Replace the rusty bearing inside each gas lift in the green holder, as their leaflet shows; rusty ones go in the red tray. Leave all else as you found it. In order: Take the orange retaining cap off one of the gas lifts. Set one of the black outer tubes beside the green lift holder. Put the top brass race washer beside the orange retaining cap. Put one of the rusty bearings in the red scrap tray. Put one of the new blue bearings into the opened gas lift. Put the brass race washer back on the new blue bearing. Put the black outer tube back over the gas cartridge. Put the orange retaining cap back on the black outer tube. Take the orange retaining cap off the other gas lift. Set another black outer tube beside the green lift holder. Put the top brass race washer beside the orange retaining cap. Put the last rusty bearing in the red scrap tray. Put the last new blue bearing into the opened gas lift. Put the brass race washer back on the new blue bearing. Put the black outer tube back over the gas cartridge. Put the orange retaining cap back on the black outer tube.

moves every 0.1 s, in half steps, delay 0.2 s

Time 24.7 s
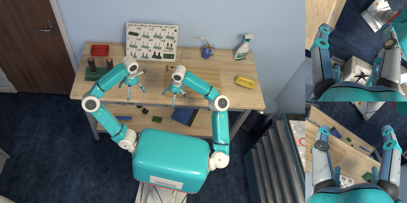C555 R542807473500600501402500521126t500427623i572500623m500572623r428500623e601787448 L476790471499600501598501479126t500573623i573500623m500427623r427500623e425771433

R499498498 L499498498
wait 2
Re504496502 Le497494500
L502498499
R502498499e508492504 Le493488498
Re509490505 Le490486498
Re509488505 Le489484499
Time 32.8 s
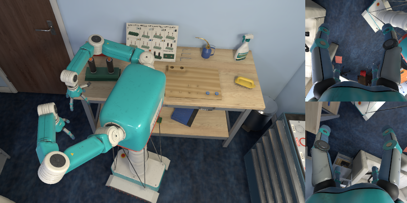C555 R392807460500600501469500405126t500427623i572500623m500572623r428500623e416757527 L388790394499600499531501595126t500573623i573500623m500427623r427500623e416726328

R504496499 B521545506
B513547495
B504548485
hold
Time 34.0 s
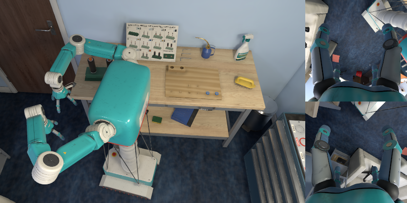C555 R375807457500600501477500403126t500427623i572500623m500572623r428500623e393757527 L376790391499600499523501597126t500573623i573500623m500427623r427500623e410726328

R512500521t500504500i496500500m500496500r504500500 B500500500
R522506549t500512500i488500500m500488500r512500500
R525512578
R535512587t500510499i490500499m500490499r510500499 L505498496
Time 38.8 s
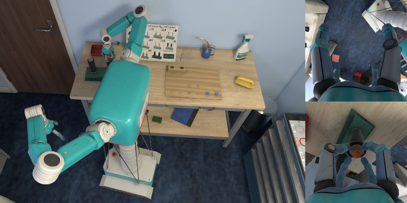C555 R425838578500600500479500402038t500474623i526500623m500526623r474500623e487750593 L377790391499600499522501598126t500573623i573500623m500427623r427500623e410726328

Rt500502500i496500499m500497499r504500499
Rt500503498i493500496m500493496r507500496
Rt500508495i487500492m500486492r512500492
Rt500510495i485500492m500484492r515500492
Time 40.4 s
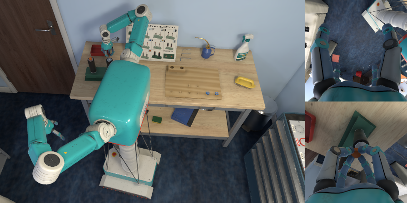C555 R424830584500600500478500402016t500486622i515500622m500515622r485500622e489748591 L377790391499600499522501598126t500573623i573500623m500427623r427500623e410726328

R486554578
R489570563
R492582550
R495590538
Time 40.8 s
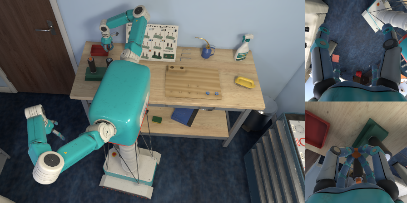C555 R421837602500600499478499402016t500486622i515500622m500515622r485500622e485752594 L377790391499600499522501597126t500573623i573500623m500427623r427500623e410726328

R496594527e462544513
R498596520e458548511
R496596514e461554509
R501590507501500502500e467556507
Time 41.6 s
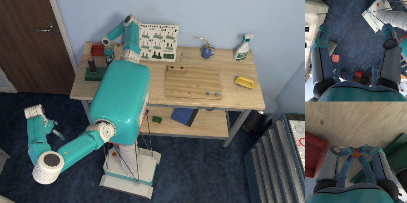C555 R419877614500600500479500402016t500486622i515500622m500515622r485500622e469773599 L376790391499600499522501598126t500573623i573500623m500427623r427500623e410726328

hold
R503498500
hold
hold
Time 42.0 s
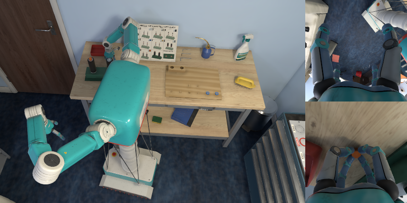C555 R419883613500600500479500402016t500486622i515500622m500515622r485500622e467777599 L376790391499600499522501597126t500573623i573500623m500427623r427500623e410727328

R500496500t500504498i493500497m500493497r507500497
R500494500t500501500i499500500m500499500r501500500
R500492500t500499500i501500500m500501500r499500500
R500490500t500497500i503500500m500503500r497500500
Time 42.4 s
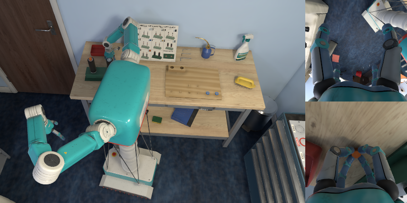C555 R419883613500600500479500402017t500485622i515500622m500515622r485500622e467777599 L376790391499600499522501597126t500573623i573500623m500427623r427500623e410727328

R500470500t500496499i504500499m500503499r496500499
R502444499t500492500i509500500m500508500r492500500
R502416496t500484501i516500501m500516501r484500501
R502396493t500480501i520500501m500520501r480500501
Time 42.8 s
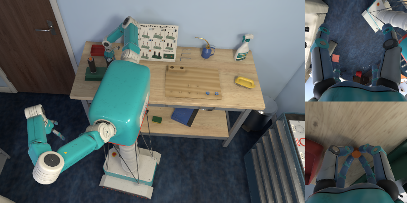C555 R419880614500600500479500402022t500482622i518500622m500518622r482500622e468775599 L376790391499600499522501597126t500573623i573500623m500427623r427500623e410727328

R504388489m500516500r484500500
R505388483t500492500
R505390475t500497500i504500500
R506392467i502500500r498500500
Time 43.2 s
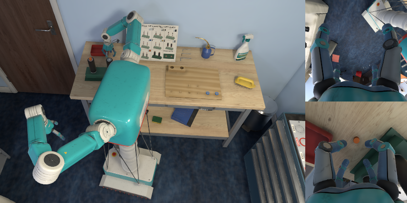C555 R419860612499600500479500402060t500463623i536500623m500536623r464500623e476763598 L376790391499600499522501597126t500573623i573500623m500427623r427500623e410727328

R509400454
R512410439
R515428423
R516452415
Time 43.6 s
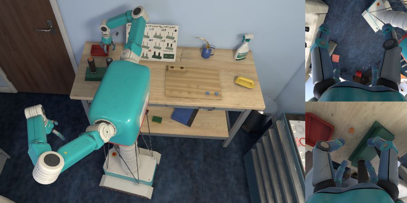C555 R420837604499600500479500402067t500460623i540500623m500540623r460500623e485752594 L376790391499600499522501597126t500573623i573500623m500427623r427500623e410727328

R516486415
R515514421
R511530444
R506536469
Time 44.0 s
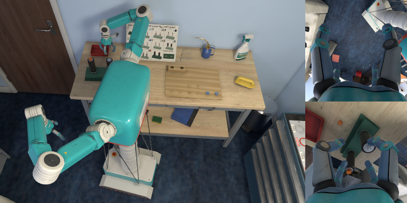C555 R424827587499600500479500402067t500460623i540500623m500540623r460500623e491747590 L377790391499600499522501597126t500573623i573500623m500427623r427500623e410727328

R501522486
R502506496500500500500
hold
hold
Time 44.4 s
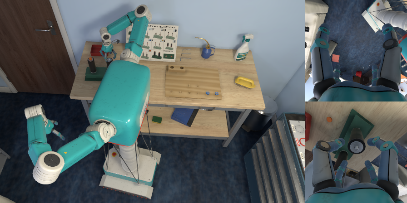C555 R425833578500600500478500402067t500460623i540500623m500540623r460500623e489749592 L376790391499600499522501597126t500573623i573500623m500427623r427500623e410727328

R500514500t500501500i499500500m500499500r501500500
R500530500t500504499i493500499m500494499r507500499
R502540499t500501500i499500500m500499500r501500500
R501542502
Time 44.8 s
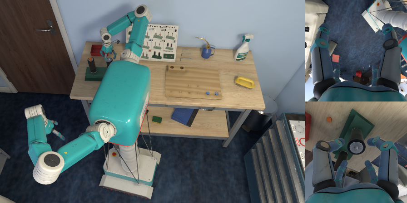C555 R425835578500600500478500402067t500460623i540500623m500540623r460500623e488749592 L377790391499600499522501597126t500573623i573500623m500427623r427500623e410727328

R501540502
R502532499
R502516499
hold
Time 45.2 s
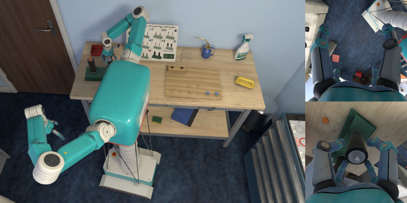C555 R425845578500600500478500402064t500461623i538500623m500539623r461500623e485753594 L376790391499600499522501597126t500573623i573500623m500427623r427500623e410727328

R502498499
hold
Rt500504500i496500500m500496500r504500500
R500496500t500512500i488500500m500488500r512500500
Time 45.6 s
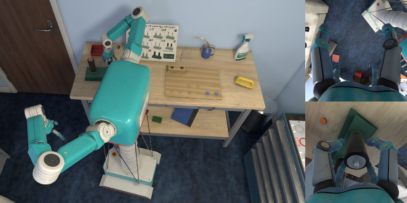C555 R425847578500600500478500402065t500461623i539500623m500539623r461500623e484754595 L376790391499600499522501597126t500573623i573500623m500427623r427500623e410727328

Ri488500500
Rt500512500i488500500m500488500r512500500
Rt500501499i497500499m500497499r503500499
Rt500506497i489500496m500489496r511500496
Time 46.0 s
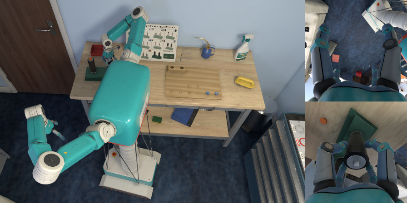C555 R425847578500600500479500402047t500470623i530500623m500531623r469500623e484754595 L376790391499600499522501597126t500573623i573500623m500427623r427500623e410727328

Rt500513494i481500491m500480491r520500491
Rt500515494i478500490m500478490r522500490
hold
Rm500479491r521500491
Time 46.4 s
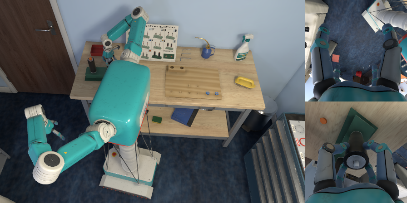C555 R425847578500600500479500402043t500472622i528500623m500529623r471500623e483754595 L376790391499600499522501597126t500573623i573500623m500427623r427500623e410727328

R500492500
R500474500
R500450500
R502424499
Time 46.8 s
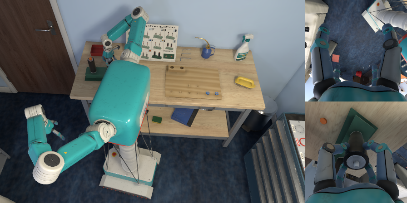C555 R425847578500600500479500402043t500472622i528500623m500529622r472500622e483754595 L376790391499600499522501597126t500573623i573500623m500427623r427500623e410727328

R502402499
R502390499
R502390499e535480482
R500408500
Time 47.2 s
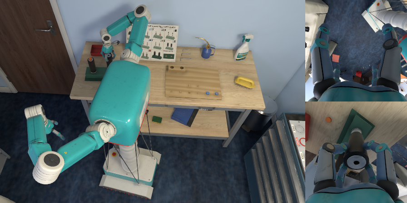C555 R425833578499600500478500402043t500472622i528500623m500529622r472500622e489748591 L376790391499600499522501597126t500573623i573500623m500427623r427500623e410727328

R497430497 L502498499
R487452484
R473466467
R455480444
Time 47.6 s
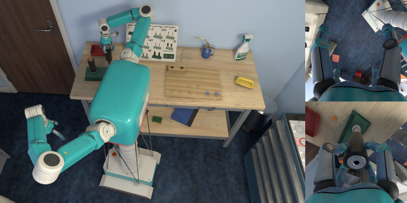C555 R425813578499600500479500402043t500472622i528500623m500529622r472500622e495745588 L377790391499600499522501597126t500573623i573500623m500427623r427500623e410726328

R439496426
R436520421
R441544427
R452566438
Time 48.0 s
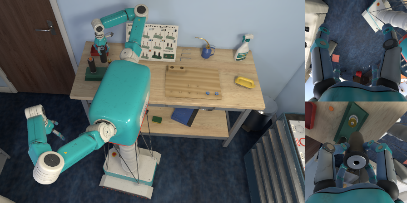C555 R416810567500600500479500402043t500472622i528500623m500529622r472500622e482749593 L377790391499600499522501597126t500573623i573500623m500427623r427500623e410726328

R464582449
R474592462
R480598472
R486600483e462554498
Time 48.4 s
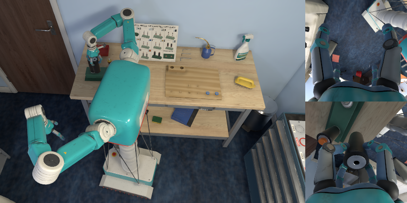C555 R404824553500600501479501402043t500472622i528500623m500529622r471500622e461761597 L376790391499600499522501597126t500573623i573500623m500427623r427500623e410726328

R493600488e468554495
R496590493500500500500e478552495
R499576496e486548496
R502552499e492532496
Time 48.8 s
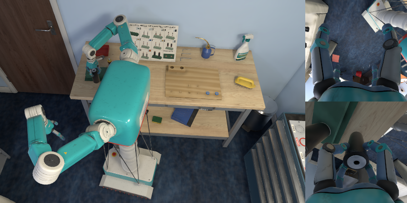C555 R400848549500600501479500402043t500472622i528500623m500529622r471500622e451774596 L376790391499600499522501597126t500573623i573500623m500427623r427500623e410727328

R502530499e496518498
R502508499e500506500
hold
hold
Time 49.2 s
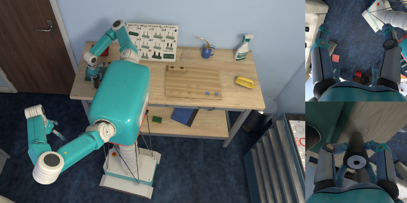C555 R400861548500600500479500402043t500472622i527500623m500529622r471500622e448782595 L376790391499600499522501597126t500573623i573500623m500427623r427500623e410726328

hold
R500496500t500507498i489500497m500489497r511500497
Rt500501500i499500500m500499500r501500500
Rt500498500i501500500m500501500r499500500
Rt500497500i502500500m500502500r498500500
Rt500497500i503500500m500503500r497500500
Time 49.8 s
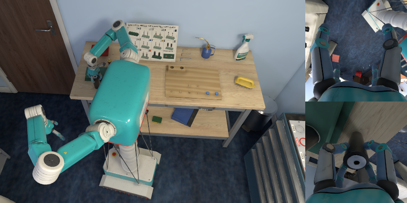C555 R400861548500600500479500402044t500472623i528500623m500529623r471500623e448782595 L377790391499600499522501597126t500573623i573500623m500427623r427500623e410726328

Rt500493500i509500500m500508500r492500500
Rt500493500i509500500r493500500
Ri506500500m500505500
Rt500497500
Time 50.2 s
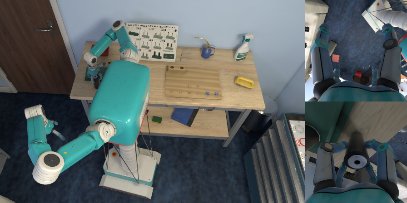C555 R400861548500600500479500402053t500467623i533500623m500534623r467500623e448782595 L376790391499600499522501597126t500573623i573500623m500427623r427500623e410726328

hold
Rr499500500
R502494499
R502482499
R503464500
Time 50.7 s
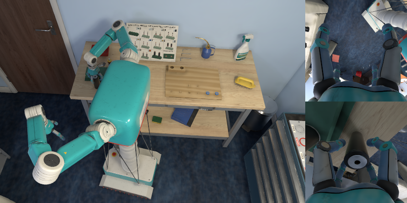C555 R400861548500600500479500402063t500462623i538500623m500538623r462500623e448782595 L377790391499600499522501597126t500573623i573500623m500427623r427500623e410726328

R501442502
R504422502
R509410508
R518410519
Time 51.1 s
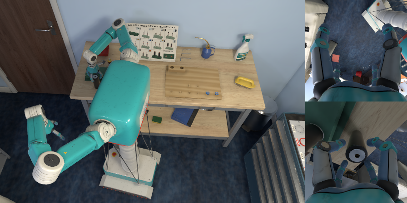C555 R400854548500600500479500402063t500462623i538500623m500538623r461500623e449778596 L376790391499600499522501597126t500573623i573500623m500427623r427500623e410726328

R529420536
R542436551
R551456562
R560476570
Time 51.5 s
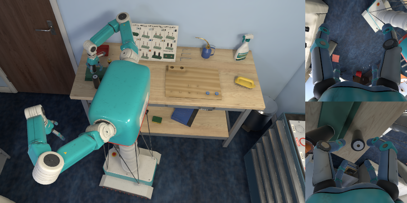C555 R404836553500600501479501402063t500462623i538500623m500538623r461500623e458766597 L376790391499600499522501597126t500573623i573500623m500427623r427500623e410726328

R561494574
R559508573
R552514564
R539514548
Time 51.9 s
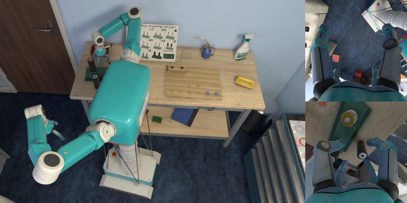C555 R416831567500600500479500402063t500462623i538500623m500538623r461500623e479754595 L377790391499600499522501597126t500573623i573500623m500427623r427500623e410726328

R524508529
R510502512
hold
hold
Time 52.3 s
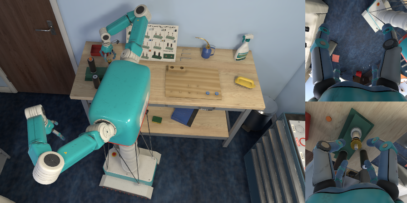C555 R425834578500600500478500402063t500462623i538500623m500538623r461500623e488748592 L377790391499600499522501597126t500573623i573500623m500427623r427500623e410726328

R500514497t500504500i496500500m500496500r504500500
R499532496t500511500i489500500m500489500r511500500
R500538497t500505499i491500498m500491498r509500498
R500534500t500501500i498500500m500498500r502500500
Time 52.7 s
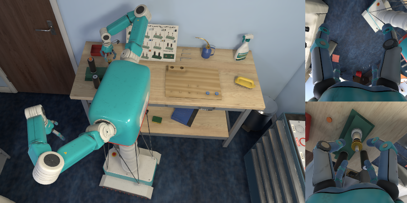C555 R425835578500600500478500402062t500462623i538500623m500538623r462500623e488749592 L377790391499600499522501597126t500573623i573500623m500427623r427500623e410726328

R502518499t500501500i498500500m500499500r501500500
R502504499t500511497i486500496m500487496r513500496
Rt500502501i498500501m500498501r502500501
Rt500503500i494500499m500495499r505500499
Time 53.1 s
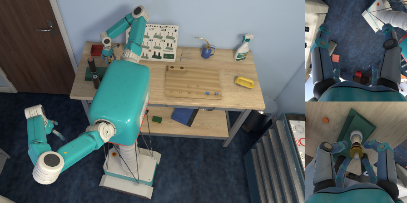C555 R425843578500600500478500402049t500468623i531500623m500531623r469500623e485752594 L377790391499600499522501597126t500573623i573500623m500427623r427500623e410726328

Rt500499502i501500502m500501502r499500502
Rt500509501i497500501m500493501r508500501
Rt500509501i497500501m500498501r505500501
Rt500505500i496500500m500496500
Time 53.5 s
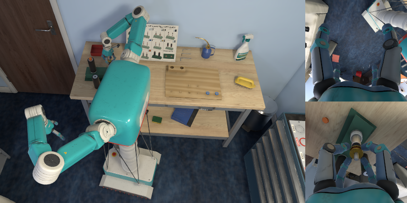C555 R425843578500600500478500402038t500473623i524500622m500525622r475500622e485752594 L377790391499600499522501597126t500573623i573500623m500427623r427500623e410726328

hold
Rt500503499i497500499m500496499r503500499
hold
Rt500503499i497500499r503500499
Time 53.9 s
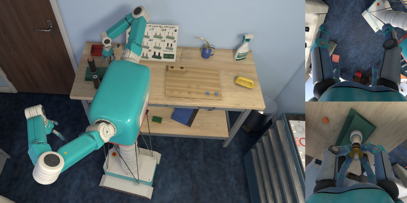C555 R425843578500600500478500402028t500480624i521500623m500521623r480500623e485752594 L377790391499600499522501597126t500573623i573500623m500427623r427500623e410726328

hold
hold
R502480499
R500462500
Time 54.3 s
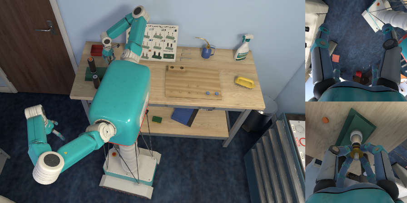C555 R425843578500600500478500402026t500481623i520500623m500521623r480500623e485752594 L377790391499600499522501597126t500573623i573500623m500427623r427500623e410726328

R501454502
R501452507
R496456524
R491462543
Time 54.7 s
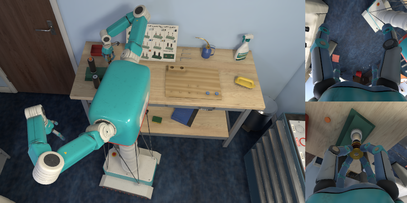C555 R425837578500600500479500402026t500481623i520500623m500521623r480500623e487750592 L377790391499600499522501597126t500573623i573500623m500427623r427500623e410726328

R489480566
R486498581
R486522584
R486544581
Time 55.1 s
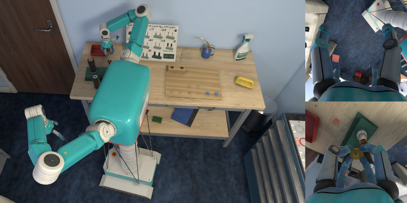C555 R423830587500600500478500402026t500481623i520500623m500521623r480500623e489747591 L377790391499600499522501597126t500573623i573500623m500427623r427500623e410726328

R487562570
R491574559
R493582545
R495588532
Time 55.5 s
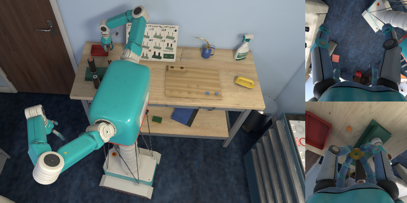C555 R420839605500600500478500402026t500481623i520500623m500521623r480500623e484753594 L377790391499600499522501597126t500573623i573500623m500427623r427500623e410726328

R498590523e463544512
R500588513
R498568507
R503548503
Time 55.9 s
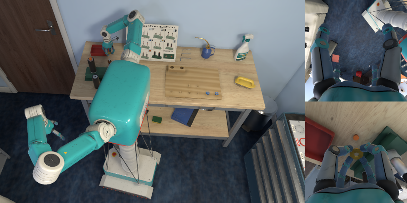C555 R419859613501600500479500402026t500481623i520500623m500521623r480500623e476764598 L377790391499600499522501597126t500573623i573500623m500427623r427500623e410726328

R503522500
hold
hold
hold
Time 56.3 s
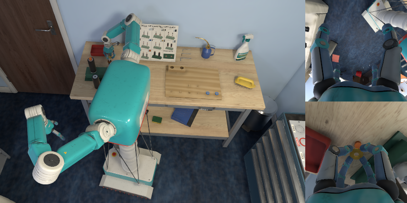C555 R419871614500600500479500402026t500481623i520500623m500521623r480500623e471770599 L377790391499600499522501597126t500573623i573500623m500427623r427500623e410726328

R499512496
R500528490i498501499m500496498r503501499
R501538492
R501540494
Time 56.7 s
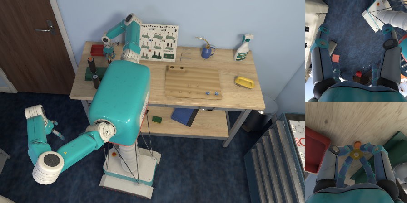C555 R418872613500600500479500402026t500481623i520500623m500521623r480500623e471771599 L377790391499600499522501597126t500573623i573500623m500427623r427500623e410726328

R502530499
R502518499
R502508499
hold
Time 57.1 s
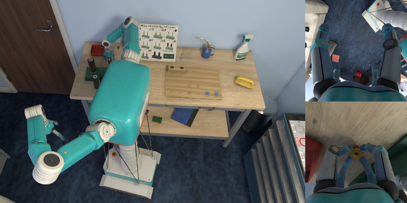C555 R418880612500600500479500402026t500481623i520500623m500520622r481500623e468777599 L377790391499600499522501597126t500573623i573500623m500427623r427500623e410726328

hold
Rt500501499i498501499m500498499r502501499
Rt500501500i499500500m500499500r501500500
R500494500t500499500i501500500m500501500r499500500
